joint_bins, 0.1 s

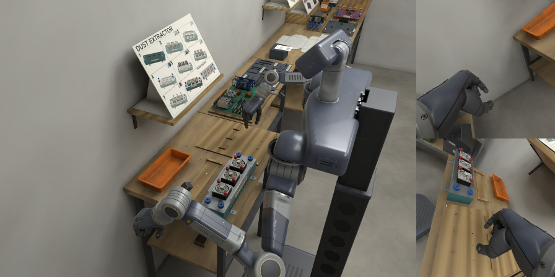R joints 93 86 -97 106 114 -61 -56, 377 -314 111, 0 0 -100, 50 86 0, 27, tips 15 18 125, 15 76 126, 7 44 74, -10 41 66, -22 39 60. L joints 93 59 -61 101 65 -84 -8, 418 464 153, -1 0 -100, -100 1 1, 11, tips 15 -29 125, 15 -65 126, 7 -44 74, -10 -40 66, -21 -39 60. Torso joints 552. Base. Camera -69 1030 1064, 36 -72 -59, -90 -45 -1

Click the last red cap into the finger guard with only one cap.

done
